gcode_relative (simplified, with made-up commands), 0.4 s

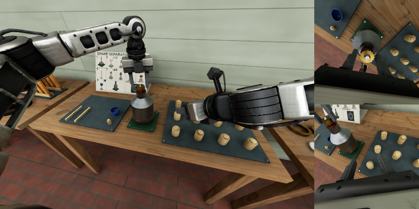R 430 -18 192, 61 45 -65, 59 -81 0, 57. L 509 190 214, 0 1 -100, 46 -89 0, 50. Camera 123 20 444, 75 18 -63, 23 -97 0

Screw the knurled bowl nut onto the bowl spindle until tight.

T2 G91 G1 X0.4 Y0.1 Z0.0 A0.0 B0.1 C40.3 S50.1
